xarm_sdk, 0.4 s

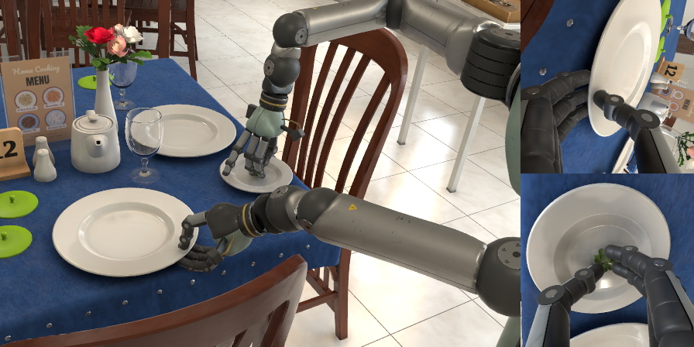R 349 -565 28, 19 6 -98, 91 37 20, 8, tips 0 -13 144, 23 6 146, 0 13 147, -23 80 145. L 611 -375 38, 52 -62 -59, 37 -46 81, 2, tips 0 -7 140, 23 -26 146, 0 -26 146, -23 -26 146. Camera 964 397 731, -46 -71 -53, -87 49 9
right.set_servo_cartesian([349.1, -565.1, 27.6, 168.6, 1.2, 112.1])
right.set_gripper_position(56)
right.move_thumb(0.0, -12.7, 144.5)
right.move_index(23.0, 6.1, 145.6)
right.move_middle(0.0, 13.3, 146.9)
right.move_ring(-23.0, 80.1, 144.7)
left.set_servo_cartesian([611.4, -375.2, 37.6, 126.3, -0.6, 39.7])
left.set_gripper_position(10)
left.move_thumb(0.0, -7.1, 140.5)
left.move_index(23.0, -25.9, 145.5)
left.move_middle(0.0, -26.3, 146.0)
left.move_ring(-23.0, -25.8, 146.0)

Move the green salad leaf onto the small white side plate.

right.set_servo_cartesian([348.7, -565.2, 28.1, 168.5, 1.2, 112.0])
right.set_gripper_position(74)
right.move_thumb(0.0, -16.8, 144.0)
right.move_index(23.0, 14.5, 146.1)
right.move_middle(0.0, 15.7, 146.4)
right.move_ring(-23.0, 95.7, 134.9)
left.set_servo_cartesian([611.4, -375.1, 38.0, 126.3, -0.6, 39.7])
left.set_gripper_position(1)
left.move_thumb(0.0, -8.0, 140.2)
left.move_index(23.0, -24.3, 144.9)
left.move_middle(0.0, -25.2, 145.7)
left.move_ring(-23.0, -24.7, 145.7)
